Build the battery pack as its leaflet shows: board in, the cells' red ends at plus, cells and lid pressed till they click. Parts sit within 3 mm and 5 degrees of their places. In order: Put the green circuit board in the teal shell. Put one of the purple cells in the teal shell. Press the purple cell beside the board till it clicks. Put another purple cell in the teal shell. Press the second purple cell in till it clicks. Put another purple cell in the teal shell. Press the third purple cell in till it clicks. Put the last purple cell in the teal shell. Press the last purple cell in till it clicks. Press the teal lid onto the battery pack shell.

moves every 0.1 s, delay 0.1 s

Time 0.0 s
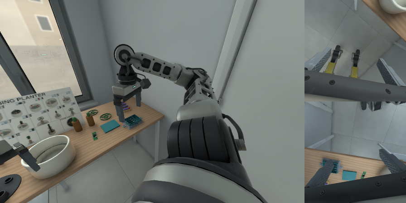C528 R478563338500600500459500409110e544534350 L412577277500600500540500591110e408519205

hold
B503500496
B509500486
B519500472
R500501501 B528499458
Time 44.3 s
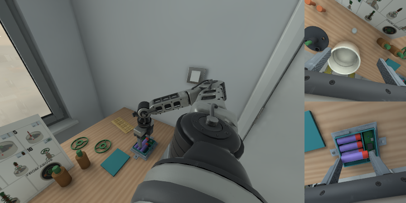C528 R490620348497600503555499584064e559542343 L394572270500600500526500597110e406519199

R508504491
hold
R501501500499500499500
R500500500
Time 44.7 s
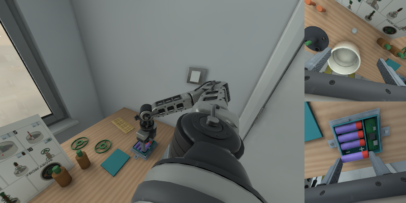C528 R493621345500600500554500584064e561542341 L394573270500600500526500597110e406520199

hold
hold
R500507500
R500514500501500500500
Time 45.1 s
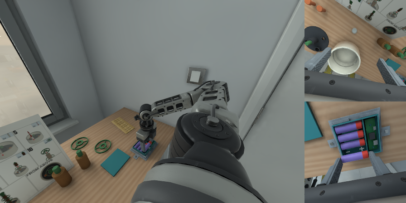C528 R493622345500600500554500584064e561542342 L394573270500600500526500597110e406520199

R500516500
R500513500500501500510
R500507500500501500508
R500502500500500500500
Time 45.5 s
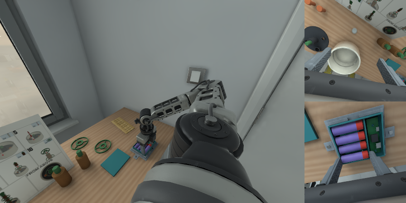C528 R493628344500600500555500583074e558542343 L394573270500600500526500597110e406519199

hold
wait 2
R500496500
R500492500
R498493501
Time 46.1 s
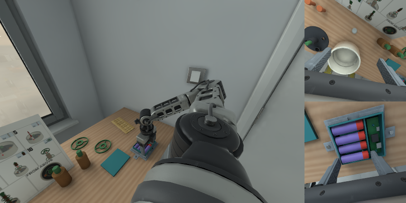C528 R493627344500600500555499584072e558542343 L394573270500600500526500597110e406519199

R496497502
R497499502
hold
hold
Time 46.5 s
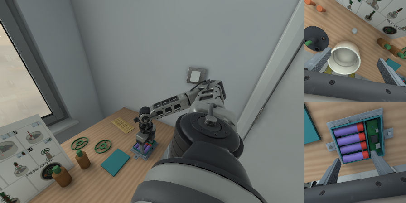C528 R492625345500600500555500584072e558542343 L394573270500600500526500597110e406519199

R500500500500500500464
hold
hold
hold
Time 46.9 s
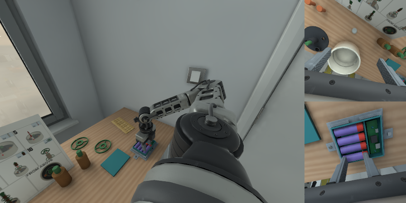C528 R492625345500600500555500584036e558542343 L394573270500600500526500597110e406519199

R500501500
R500505500
R500509500
R500511500
R501511500
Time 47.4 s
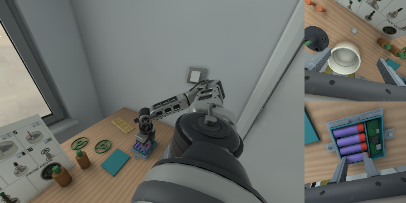C528 R492627345500600500555499584036e557541344 L394573270500600500526500597110e406520199

R501509499
R501507499500500500500
hold
hold
R501498499
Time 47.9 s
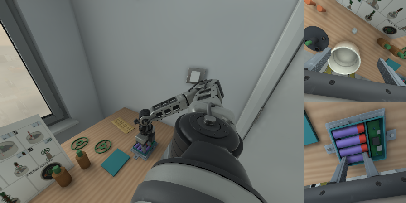C528 R492629346500600501555500584036e556541345 L394573270500600500526500597110e406520199

R500490499500498500500
R491486497500490500500
R483488494500481500500
R476494492500473500500
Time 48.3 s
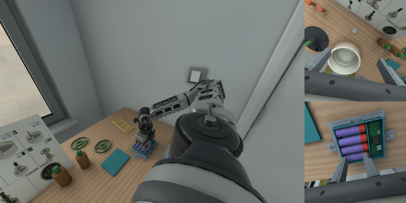C528 R491625345500600500550500587036e557541344 L394573270500600500526500597110e406520199

R474498491500470500525
R473500491500469500500
R472500491500469500532
R472500491500469500500
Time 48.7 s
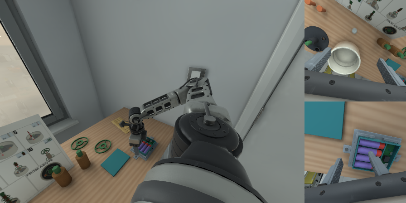C528 R480624341500600500509500600061e546541349 L394573270500600500526500597110e406519199

R472500491500469500524
R473500490500469500500e468496507 Le500501500
R473500490500469500500
R472499491500469500500
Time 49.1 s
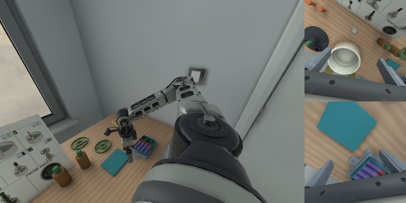C528 R468624337500600500464500593110e532540353 L394573270500600500526500597110e406519199

R473500491500469500500
R475500491500471501500
R478501492500475501500
R483503495500482500500
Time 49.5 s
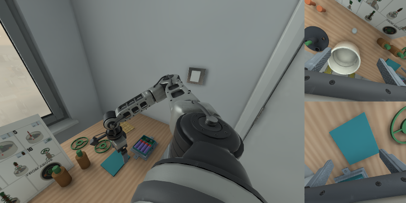C528 R457623333500600500426500568110e519539354 L394572270500600500526500597110e406519199

R489505497500488500500
hold
hold
R500500500500500500500
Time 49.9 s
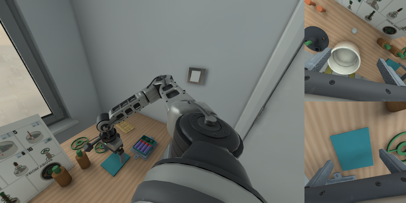C528 R451625331500600500415500552110e513539354 L394572270500600500526500597110e406519199

hold
R500502500
R501507499
R501512498
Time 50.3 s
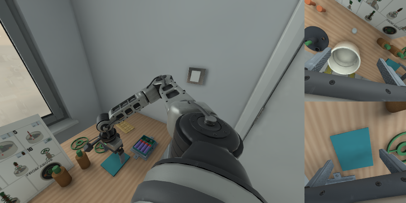C528 R451625331500600500414500552110e513540354 L394572270500600500526500597110e406519199

R501516498e495502500
R501518499500501500500e493503499
R501515499
R501511499
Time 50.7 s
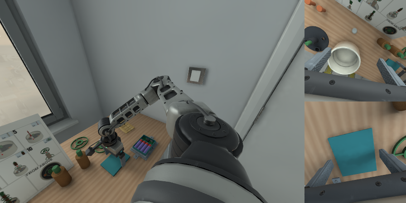C528 R452631331500600500415500552110e511541353 L394572270500600500526500597110e406519199

R500506500
R500502500
hold
R500500500
R500500500500500500476
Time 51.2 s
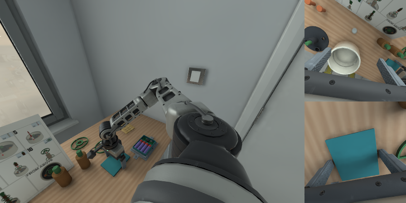C528 R452635331500600500415500553110e509542353 L394573270500600500526500597110e406520199

hold
hold
hold
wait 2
R500492500
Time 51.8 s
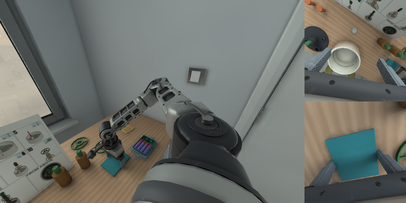C528 R452635331500600500415500553098e510542353 L394573270500600500526500597110e406520199

R501482501
R504471505
R509466512
R520473524
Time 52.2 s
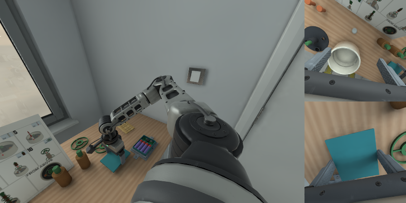C528 R453626332499600500415499553098e513540354 L394573270500600500526500597110e406520199

R530485534
R536494541500501500500
R537498542
R534500539500501499500
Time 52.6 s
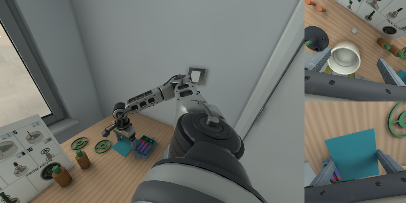C528 R466620347499600500415499553098e531539353 L394573270500600500526500597110e406520199

R529501533500501499500
R520504524
R512506515
R506504507
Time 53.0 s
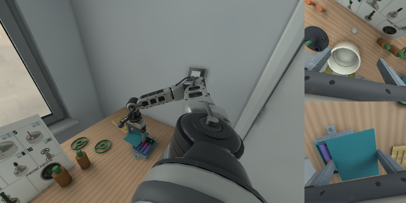C528 R476620359500600500416500554098e543540350 L394573270500600500526500597110e406520199

hold
hold
hold
R505501495501500500500
R512503490
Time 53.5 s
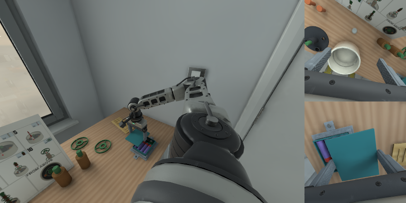C528 R478621360500600500416500554098e544540350 L394573270500600500526500597110e406520199

R517504486502501501500
R518505486
R517506486502500501500e519504490
R514508488e515504492
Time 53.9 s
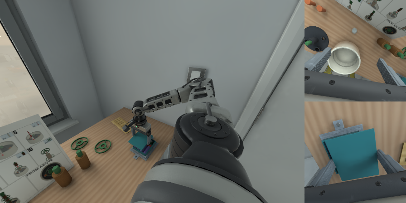C528 R484623355499600502416498555098e551541347 L394573270500600500526500597110e406520199

R508509493501500500500e507503496
R503510498
R500507502
R500503504
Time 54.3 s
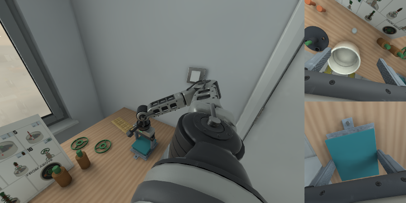C528 R488627352499600504416497555098e554542345 L394572270500600500526500597110e406519199

R499501503499500500500
R499501502498500500500
R500502501498500500500
R500502500498500500500
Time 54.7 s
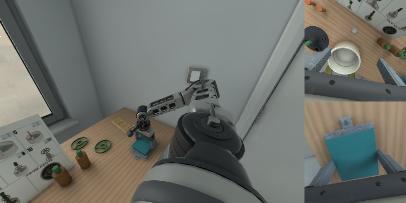C528 R488628353499600502416498555098e553542346 L394573270500600500526500597110e406520199

R500501500498500499500
hold
R500500499
hold
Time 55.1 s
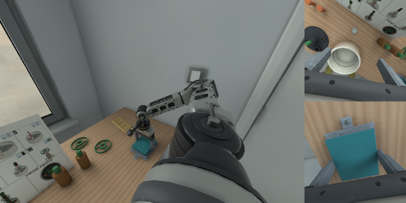C528 R488628353500600499416500555098e553542346 L394573270500600500526500597110e406520199

hold
hold
R500504500
R500507500
R501509500
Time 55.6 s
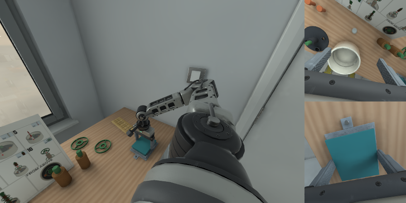C528 R488629353500600500416500555098e552542346 L394573270500600500526500597110e406520199

R501511500
hold
hold
hold
R500506500
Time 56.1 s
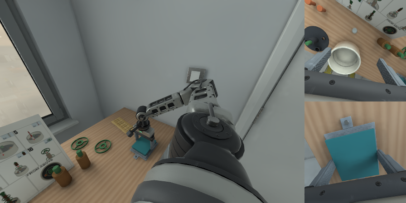C528 R488629353500600500416500555098e552542347 L394573270500600500526500597110e405520200

R500502500500500500512
hold
hold
R501500499
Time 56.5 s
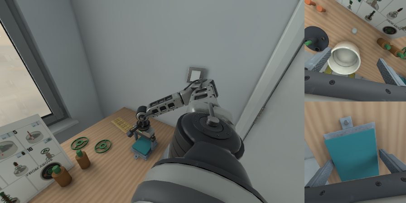C528 R488629353500600500416500555110e552542346 L394573270500600500526500597110e406519199

R501498499
R500492500
R499485500
R499475499
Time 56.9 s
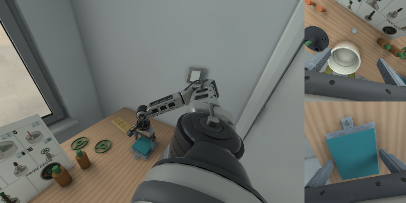C528 R488627353500600500416500555110e553542346 L394572270500600500526500597110e406519199

R498468497
R496466495
R496468493
R496475494
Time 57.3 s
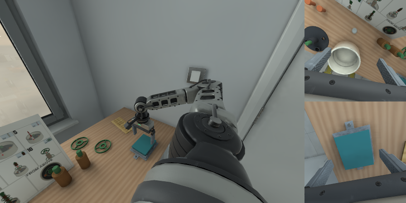C528 R487614351500600500416500555110e557542344 L394573270500600500526500597110e406519199

R498483496
R499492498
hold
hold
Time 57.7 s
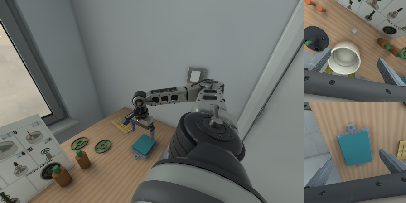C528 R486607350500600500416500555110e557542344 L394573270500600500526500597110e406520199

hold
hold
hold
hold
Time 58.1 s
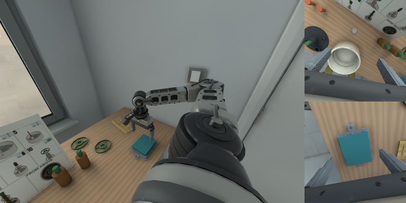C528 R486607349500600500416500555110e557542344 L394573270500600500526500597110e406520199

hold
hold
hold
hold
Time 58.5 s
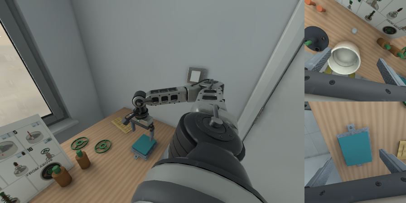C528 R486607350500600500416500555110e557542344 L394573270500600500526500597110e406520199

done
